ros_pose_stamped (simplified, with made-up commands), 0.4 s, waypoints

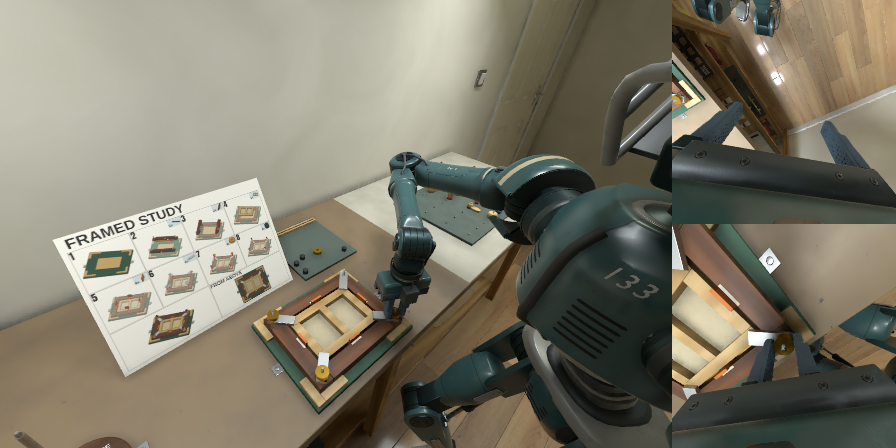R 292 -167 860, 0 0 -100, -97 -24 0, 27. L 348 290 1056, 0 0 -100, 0 100 0, 110. Base. Camera 482 296 1432, -6 -82 -57, -100 3 6
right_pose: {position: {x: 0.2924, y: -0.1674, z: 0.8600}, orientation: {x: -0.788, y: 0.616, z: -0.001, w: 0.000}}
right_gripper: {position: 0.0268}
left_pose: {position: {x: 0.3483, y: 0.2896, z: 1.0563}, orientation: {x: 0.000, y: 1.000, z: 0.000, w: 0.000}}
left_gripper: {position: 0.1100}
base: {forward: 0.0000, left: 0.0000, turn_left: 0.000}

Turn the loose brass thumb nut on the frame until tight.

right_pose: {position: {x: 0.2927, y: -0.1672, z: 0.8601}, orientation: {x: -0.942, y: 0.335, z: 0.000, w: 0.001}}
right_gripper: {position: 0.0418}
left_pose: {position: {x: 0.3485, y: 0.2898, z: 1.0561}, orientation: {x: 0.000, y: 1.000, z: 0.000, w: 0.000}}
base: {forward: 0.0001, left: 0.0000, turn_left: 0.000}
